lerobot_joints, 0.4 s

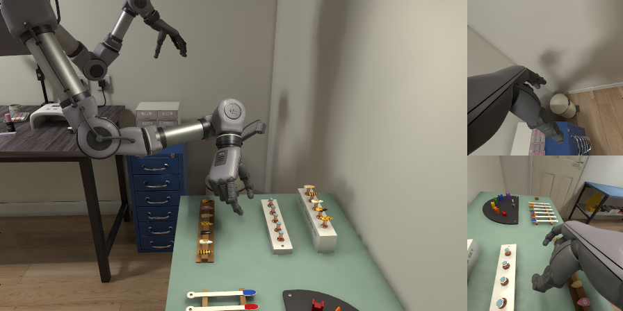R joints 12 21 82 -19 -108 143, 410 -551 882, 25 -31 -92, -82 -57 -4, 42, tips 15 7 121, 24 85 121, 5 43 74, -11 40 66, -27 38 59. L joints 32 18 117 -161 111 -171, 523 215 1116, 0 0 -100, -100 0 0, 96, tips 15 12 123, 26 -105 124, 5 -106 125, -16 -106 122, -40 -102 103. Torso joints 592. Base. Camera 36 -1140 1331, 46 78 -42, 87 -50 2
{"right_j1.pos": 11.8, "right_j2.pos": 20.8, "right_j3.pos": 81.6, "right_j4.pos": -19.1, "right_j5.pos": -108.3, "right_j6.pos": 142.8, "right_grip.pos": 44, "right_thumb_x.pos": 15.3, "right_thumb_y.pos": 7.0, "right_thumb_z.pos": 121.5, "right_index_x.pos": 24.1, "right_index_y.pos": 84.7, "right_index_z.pos": 120.9, "right_middle_x.pos": 5.0, "right_middle_y.pos": 43.4, "right_middle_z.pos": 74.2, "right_ring_x.pos": -11.3, "right_ring_y.pos": 40.2, "right_ring_z.pos": 66.0, "right_little_x.pos": -27.0, "right_little_y.pos": 37.5, "right_little_z.pos": 59.1, "left_j1.pos": 31.7, "left_j2.pos": 17.5, "left_j3.pos": 117.4, "left_j4.pos": -161.3, "left_j5.pos": 110.8, "left_j6.pos": -171.5, "left_grip.pos": 100, "left_thumb_x.pos": 15.0, "left_thumb_y.pos": 12.0, "left_thumb_z.pos": 123.1, "left_index_x.pos": 25.9, "left_index_y.pos": -105.4, "left_index_z.pos": 124.4, "left_middle_x.pos": 5.0, "left_middle_y.pos": -106.2, "left_middle_z.pos": 125.3, "left_ring_x.pos": -16.1, "left_ring_y.pos": -106.4, "left_ring_z.pos": 121.7, "left_little_x.pos": -39.7, "left_little_y.pos": -102.0, "left_little_z.pos": 103.2, "t1.pos": 592.4, "forward.pos": 0.0, "left.pos": 0.0, "turn_left.pos": 0.0}

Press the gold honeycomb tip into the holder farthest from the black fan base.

{"right_j1.pos": 7.3, "right_j2.pos": 20.0, "right_j3.pos": 88.5, "right_j4.pos": -19.8, "right_j5.pos": -109.2, "right_j6.pos": 132.5, "right_grip.pos": 20, "right_thumb_x.pos": 15.4, "right_thumb_y.pos": 23.2, "right_thumb_z.pos": 108.6, "right_index_x.pos": 22.7, "right_index_y.pos": 68.6, "right_index_z.pos": 109.5, "right_middle_x.pos": 5.0, "right_middle_y.pos": 43.5, "right_middle_z.pos": 74.3, "right_ring_x.pos": -11.3, "right_ring_y.pos": 40.2, "right_ring_z.pos": 66.1, "right_little_x.pos": -27.2, "right_little_y.pos": 37.2, "right_little_z.pos": 58.9, "left_j1.pos": 31.7, "left_j2.pos": 17.5, "left_j3.pos": 117.4, "left_j4.pos": -161.3, "left_j5.pos": 110.8, "left_j6.pos": -171.5, "left_grip.pos": 100, "left_thumb_x.pos": 15.0, "left_thumb_y.pos": 11.9, "left_thumb_z.pos": 123.1, "left_index_x.pos": 25.9, "left_index_y.pos": -105.4, "left_index_z.pos": 124.4, "left_middle_x.pos": 5.0, "left_middle_y.pos": -106.2, "left_middle_z.pos": 125.3, "left_ring_x.pos": -16.1, "left_ring_y.pos": -106.4, "left_ring_z.pos": 121.6, "left_little_x.pos": -39.7, "left_little_y.pos": -102.0, "left_little_z.pos": 103.2, "t1.pos": 592.4, "forward.pos": 0.0, "left.pos": -0.1, "turn_left.pos": 0.0}
